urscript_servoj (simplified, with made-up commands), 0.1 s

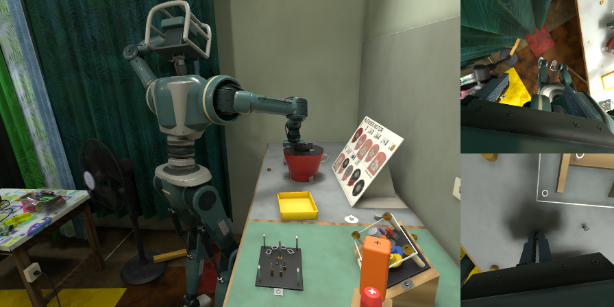R joints 77 27 -106 66 -92 65 6, 545 -189 22, 0 1 -100, 57 -83 -1, 8. L joints 6 131 41 114 -31 104 -133, 247 252 523, 0 0 -100, 0 -100 0, 110. Torso joints 469. Base. Camera -626 -987 541, 63 71 -30, 73 -68 -8
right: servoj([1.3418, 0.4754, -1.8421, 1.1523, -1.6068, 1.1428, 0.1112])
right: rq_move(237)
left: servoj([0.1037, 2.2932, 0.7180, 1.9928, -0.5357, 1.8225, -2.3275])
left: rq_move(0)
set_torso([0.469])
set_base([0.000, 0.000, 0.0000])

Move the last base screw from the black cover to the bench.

right: rq_move(213)
set_base([0.000, 0.000, 0.0002])
